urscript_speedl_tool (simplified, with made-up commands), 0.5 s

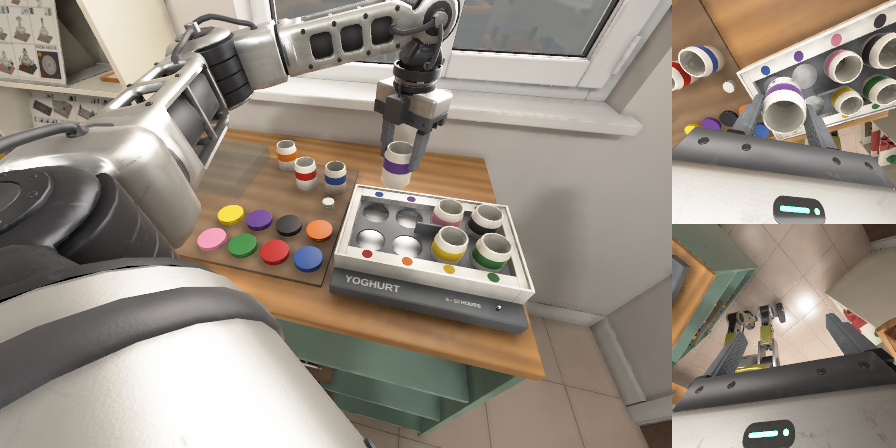R 395 165 -100, 0 100 0, 70 0 -72, 110. L 118 262 435, -1 100 0, 66 0 -75, 55. Base. Head 46 45. Camera 450, 0 71 70, 100 0 0

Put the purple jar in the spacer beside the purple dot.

right: speedl(in_tool([0.000, 0.000, 0.000, 0.00, 0.00, 0.00]), a=5)
right: rq_move(0)
left: speedl(in_tool([0.025, 0.079, 0.053, 0.00, 0.00, 0.00]), a=5)
left: rq_move(155)
set_base([0.000, 0.000, 0.000])
set_head([0.00, 0.00])
